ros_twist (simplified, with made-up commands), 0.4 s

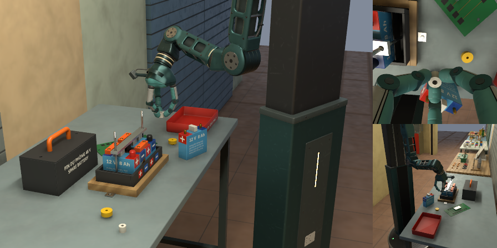R 361 96 926, 0 1 -100, 10 -100 -1, 13, tips 0 -14 152, 13 8 152, -13 8 152. Base. Camera -842 1039 1450, 71 -62 -35, -66 -75 0

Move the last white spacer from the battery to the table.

twist: {linear: {x: 0.007, y: -0.039, z: -0.219}, angular: {x: -0.02, y: -0.01, z: 0.16}}
gripper: {position: 0.000}
thumb: {thumb_x: 0.000, thumb_y: 0.003, thumb_z: -0.001}
index: {index_x: 0.000, index_y: 0.000, index_z: 0.000}
middle: {middle_x: 0.004, middle_y: -0.003, middle_z: -0.003}
cmd_vel: {linear: {x: 0.000, y: 0.000}, angular: {z: 0.000}}
